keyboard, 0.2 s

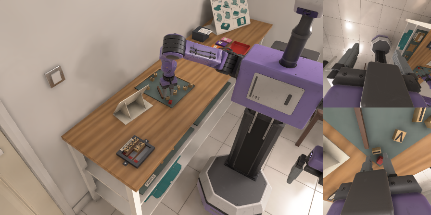R 40 973 1092, 0 100 0, 94 0 35, 31. L 380 563 279, 0 100 0, -82 0 57, 94. Base. Camera 1033, 0 71 71, 100 0 0

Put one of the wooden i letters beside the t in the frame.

R> f5 s1 q1
